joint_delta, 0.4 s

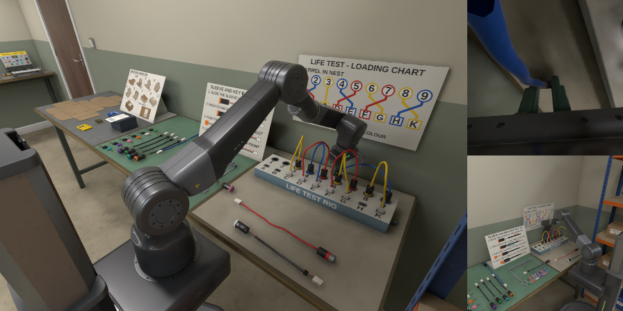R joints 13 70 43 12 58 95, 767 -183 26, 19 14 -97, -91 40 -12, 16. Torso joints 466. Base. Camera -144 -414 605, 65 56 -51, 65 -76 -2

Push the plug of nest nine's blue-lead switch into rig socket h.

R503460509500543456484 B500500500
